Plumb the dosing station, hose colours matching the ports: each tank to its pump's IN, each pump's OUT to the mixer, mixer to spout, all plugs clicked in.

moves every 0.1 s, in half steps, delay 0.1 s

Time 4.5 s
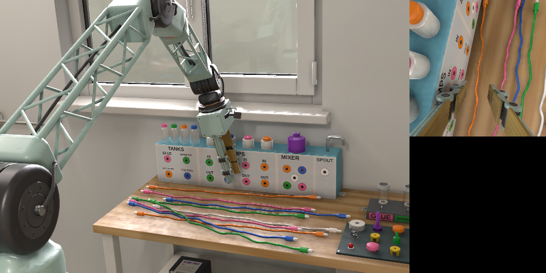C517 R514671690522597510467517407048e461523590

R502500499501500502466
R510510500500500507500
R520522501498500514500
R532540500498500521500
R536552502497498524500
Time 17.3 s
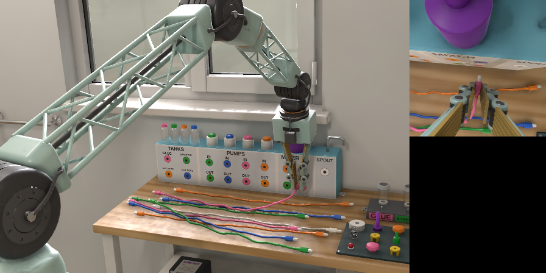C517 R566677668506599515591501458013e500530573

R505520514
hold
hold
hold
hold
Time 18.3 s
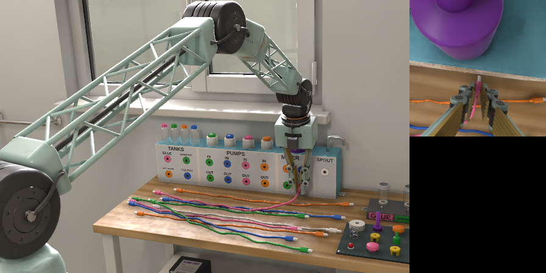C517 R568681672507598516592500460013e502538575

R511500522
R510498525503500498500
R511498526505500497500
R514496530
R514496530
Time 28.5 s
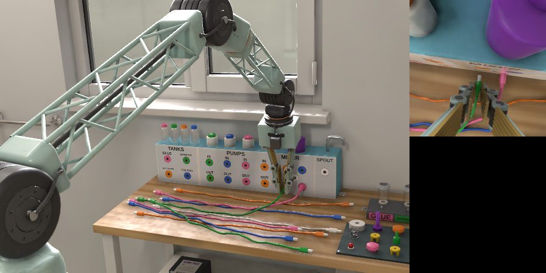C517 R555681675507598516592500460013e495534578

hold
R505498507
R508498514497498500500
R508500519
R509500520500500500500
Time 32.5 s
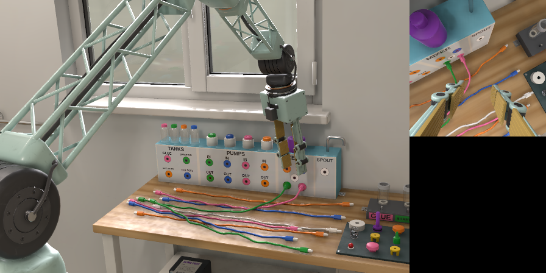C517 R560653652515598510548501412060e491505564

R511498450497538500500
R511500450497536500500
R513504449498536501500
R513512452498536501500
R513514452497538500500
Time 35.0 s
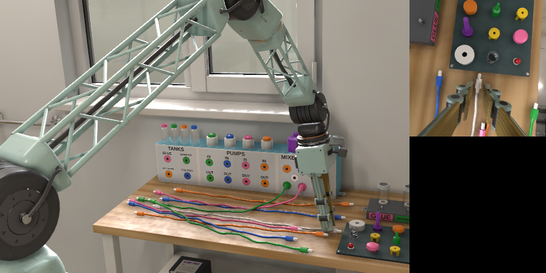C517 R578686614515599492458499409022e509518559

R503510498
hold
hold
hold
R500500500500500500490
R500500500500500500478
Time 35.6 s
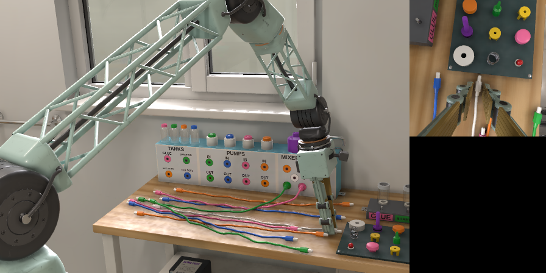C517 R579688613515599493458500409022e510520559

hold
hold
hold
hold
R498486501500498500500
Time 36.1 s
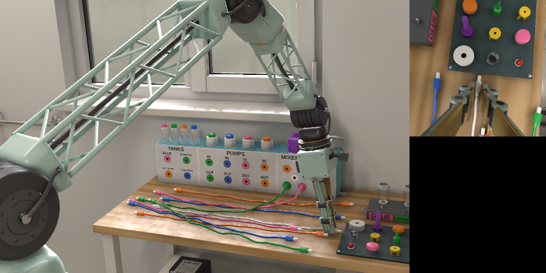C517 R579688613515599493458500409013e510520559

R500462503
R496432508500492500500
R492414516498484501500
R487408524498476501500
R487414534498470501500
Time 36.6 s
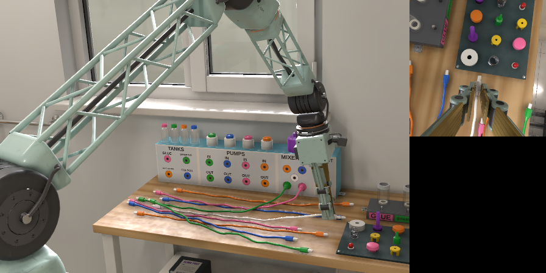C517 R578675615517598494464501407013e506511556

R483430539498468501500
R483444542498466501500
R483456542500464500500
R483462542501464502500
R483470542501466502500
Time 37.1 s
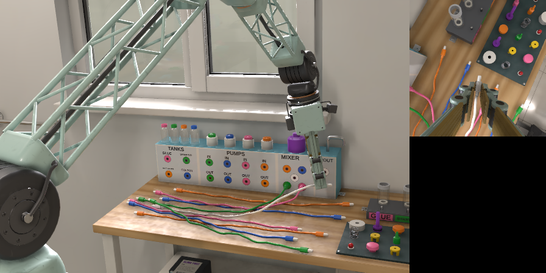C517 R573656626518598499495499400013e498501555

R484478543501464502500
R483486546502464499500
R483490546502466499500
R482494544501466502500
R484498543501464502500
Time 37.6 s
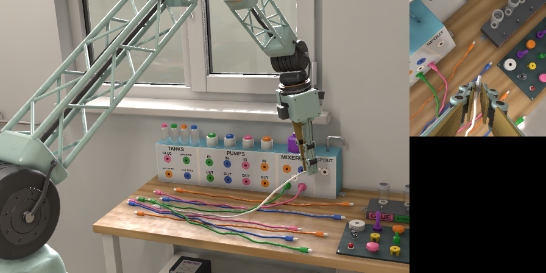C517 R569650638517598504529499404013e494500558

R485504545503464500500
R483510546503464500500
R485514545503464500500
R484518543503466500500
R486526542503466500500
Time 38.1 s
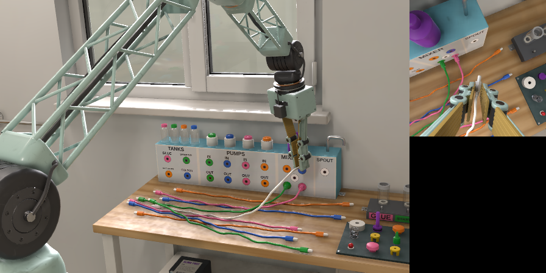C517 R564651650514599510560499420013e493504562

R487530544502464499500
R488536545502464499500
R488544545503466500500
R493552546503466500500
R497560548503470500500
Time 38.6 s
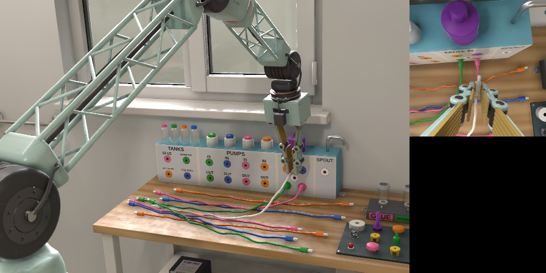C517 R561661662510599513583499444013e494515569

R502558545503478500500
R504544534504488499500
R505524521
R503510508503498498500
hold
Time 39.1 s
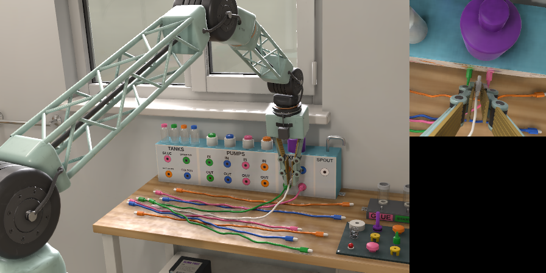C517 R561673673506599515592500460013e497531575

R500498500
hold
hold
R503498508
R506498515
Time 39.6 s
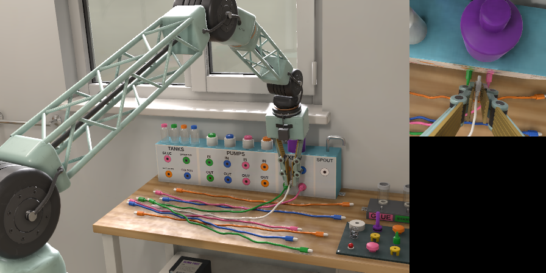C517 R561674673507598516592500461013e497531575

R508500519
R509502520
R509500520503500498500
R510500525
R511498526506500498500
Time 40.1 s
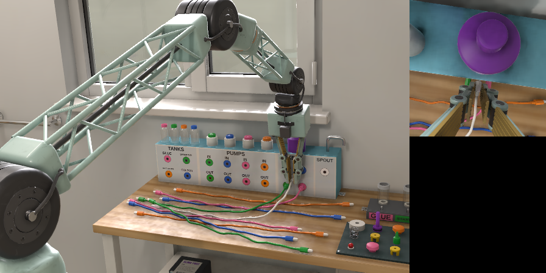C517 R563673677506599515592500461013e498536577

R514496530
R512496524
R512494524
R511494522508500494500
hold
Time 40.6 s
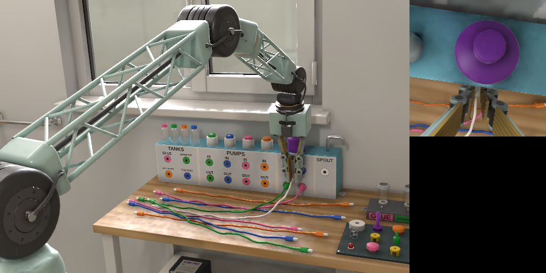C517 R563673678505599514592501461013e499540578

R504496509
R499498496507500495500
R497498492
hold
hold
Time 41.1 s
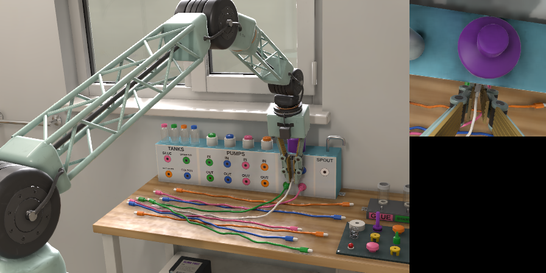C517 R563674678508598518592499461013e497535577

R498496497498500504510
hold
R498494494
hold
R500498500
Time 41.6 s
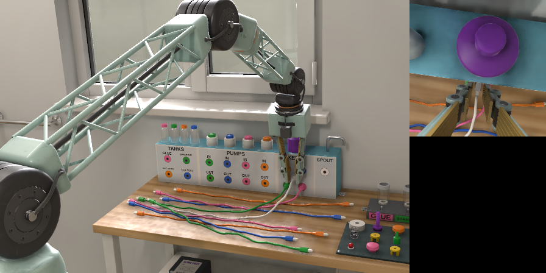C517 R563673677506598516592501461023e498536577

R500494500
R499474491
R499454481500506500500
R505438472501516502500
R513436466501526504500
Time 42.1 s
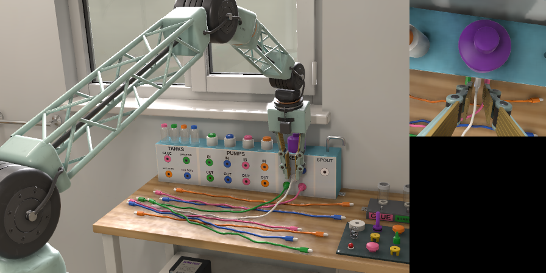C517 R563667675507598517591500459023e497530575

R520448469501532504500
R523464477501536504537
R522480479501536504500
R523482481501534504500
R522486482501534504500
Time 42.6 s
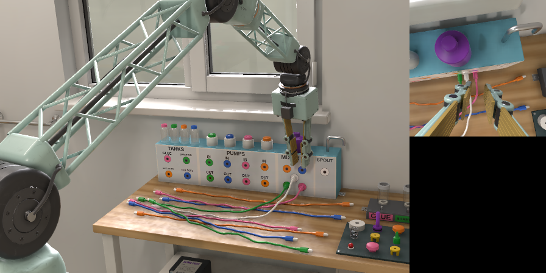C517 R568655668509598517575505434035e498519569

R521494485502534503500
R521496485504534502500
R521496485504534502500
R521500485502534503500
R520506486503534500500
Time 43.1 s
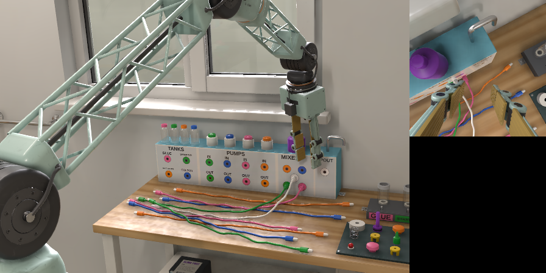C517 R574653664511598517549509413060e500517566

R520510486503534500500
R521512485503534500500
R524516485503534500500
R523522484504534499500
R526530482504534499500
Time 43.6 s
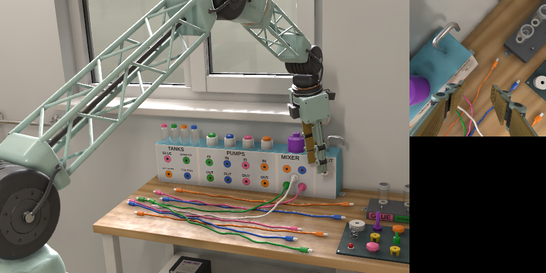C517 R580656660515598515517513402060e502518565

R529536482504534499500
R532544482504532499500
R532548482504528499500
R528544488503518498500
R519536492502510499500
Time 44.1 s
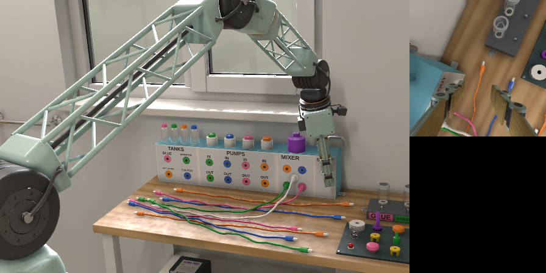C517 R588666655519597514487517402060e507524565

R510516497
hold
R500500500
hold
R500502500499500498462
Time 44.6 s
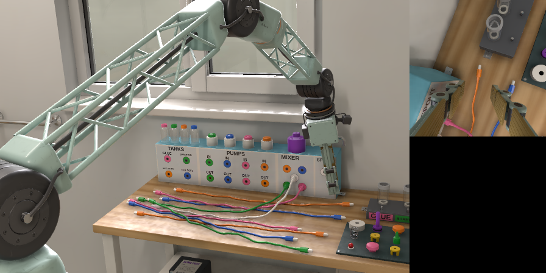C517 R591671654520597514482518403060e508528565

R506512505493500500500
R512526511485500503500
R521544512481502504500
R525550512481502501500
R526552509486500500500
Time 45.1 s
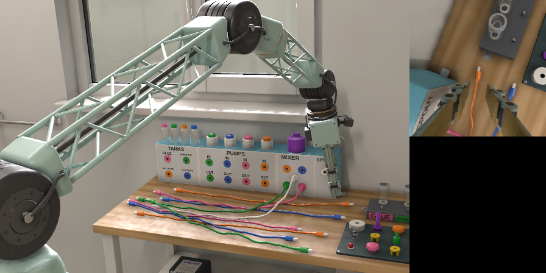C517 R593676655517598505481508402032e510541570

R522548504490500500500
R517538500
R512528499
R507514500
hold
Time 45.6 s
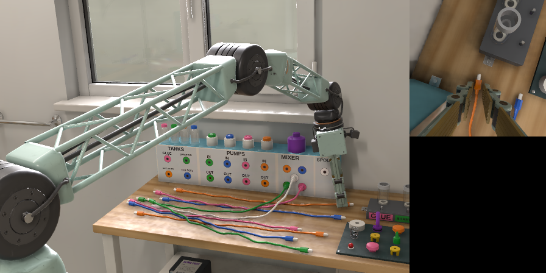C517 R598687656516599496481499402022e514563574

hold
R500500500500500500478
hold
hold
hold
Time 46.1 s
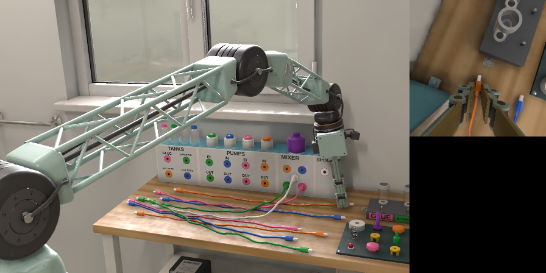C517 R599688656517599497481500402014e514563574

hold
hold
hold
R498480501
R497454502500498500500
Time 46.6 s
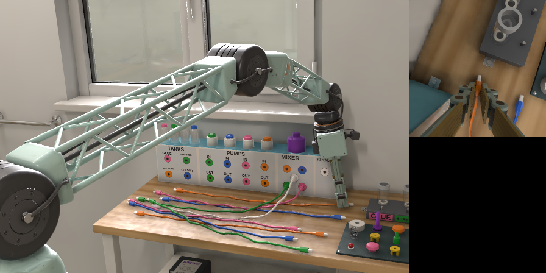C517 R599688656517599497481500402013e514563574

R490424503500490500500
R479408505500484500500
R466400507498476501500
R458408510498470501500
R456428511497466502500
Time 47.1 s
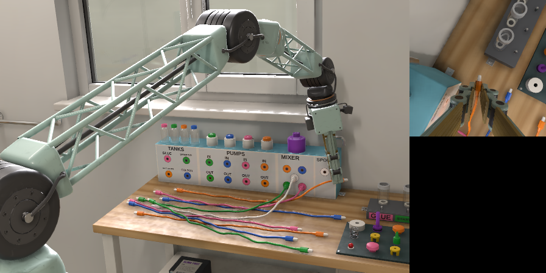C517 R593665658518598500497501400013e509543572

R456440511497464502500
R458454513500464503500
R456464514500464503500
R458474513500464503500
R459484512500464503500
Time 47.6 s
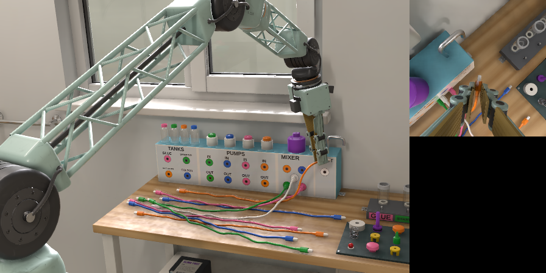C517 R581651661518598506531500405013e501524569

R458490510500464503500
R458494513500464503500
R458500513500464503500
R459508512500466503500
R460512513500464500500
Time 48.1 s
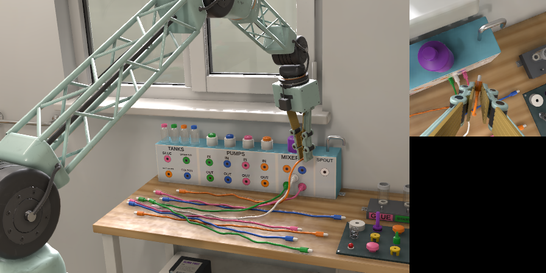C517 R570650665514598511562500421013e496517569

R459516514500464500500
R459522514501464502500
R460528516500464503500
R462538522500466503500
R466550529501468502500
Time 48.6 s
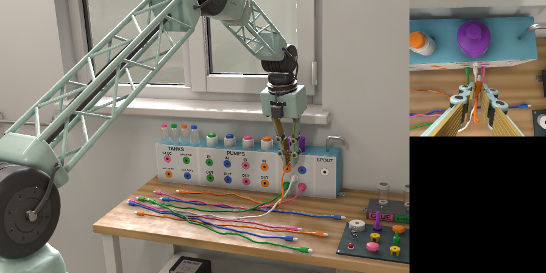C517 R558656669510599514585499447013e492515570

R480550531501476502500
R495540528503488500500
R503522518503496500500
hold
hold
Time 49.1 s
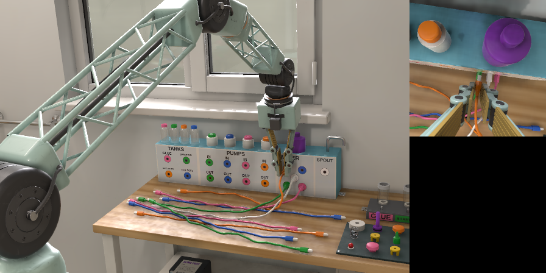C517 R555666676506599516592500461013e493526576

hold
hold
R503502508
R506502513
R507502517
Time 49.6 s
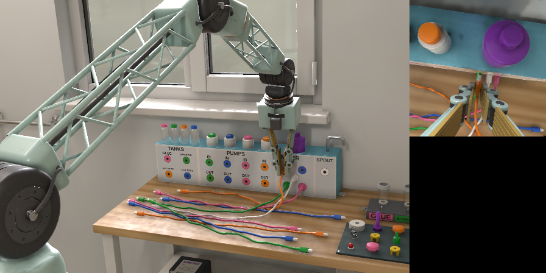C517 R555666676506598516592500461013e493526576

R508500519
R508500521
R510500525
R512498528503500498500
R514498530
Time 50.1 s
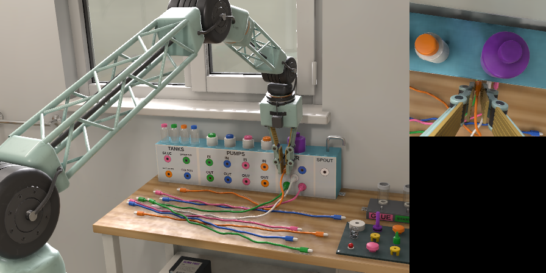C517 R557666679505599514592501461013e494532578

R514498530
hold
R509494520
R508494519
R502496506
